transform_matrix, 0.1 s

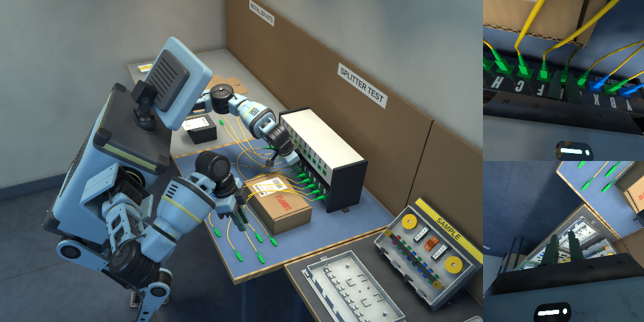R 449 -417 271, 37 -10 -92, 29 96 1, 19. L 697 82 61, 43 16 -89, -34 94 0, 11. Base. Camera 391 -1278 1149, 5 79 -61, 100 -6 0
right matrix: -0.882 0.291 0.371 0.449 0.273 0.957 -0.102 -0.417 -0.385 0.011 -0.923 0.271; gripper: 0.019
left matrix: -0.837 -0.337 0.430 0.697 -0.299 0.941 0.156 0.082 -0.457 0.002 -0.889 0.061; gripper: 0.011
base: 0.000 0.000 0.000

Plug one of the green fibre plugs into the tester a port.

right matrix: -0.882 0.292 0.371 0.449 0.273 0.956 -0.102 -0.417 -0.385 0.011 -0.923 0.271
left matrix: -0.838 -0.337 0.430 0.697 -0.299 0.941 0.155 0.082 -0.457 0.001 -0.889 0.061; gripper: 0.026
